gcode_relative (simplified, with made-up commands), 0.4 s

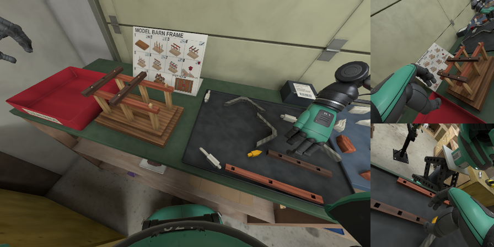R 296 -380 93, 1 5 -100, -76 64 3, 36, tips 15 21 124, 24 72 126, 6 72 125, -10 41 66, -22 40 59. L 537 420 301, 17 -31 -93, -46 81 -36, 36, tips 15 -21 124, 23 -73 126, 6 -73 126, -10 -41 66, -22 -39 59. Base. Camera 135 -7 448, 62 -6 -78, -9 -100 1

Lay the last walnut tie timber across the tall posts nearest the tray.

T1 G91 G1 X-22.0 Y-39.4 Z-27.1 A-1.8 B-0.1 C9.3 S35.9
T2 G91 G1 X0.0 Y0.0 Z0.0 A0.0 B0.0 C0.0 S36.8
